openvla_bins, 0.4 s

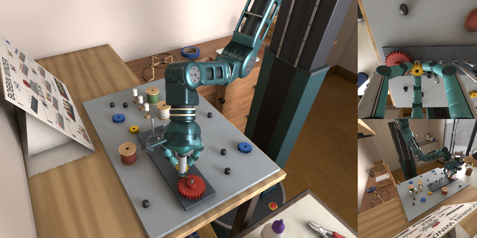R 8 122 687, 0 74 67, 1 -67 74, 26, tips 0 -21 152, 18 11 152, -18 11 152. Base. Camera 1537, 1 -75 -66

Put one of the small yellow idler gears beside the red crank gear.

128 136 135 128 128 128 20 128 128 128 128 128 128 128 128 128 128 128 128
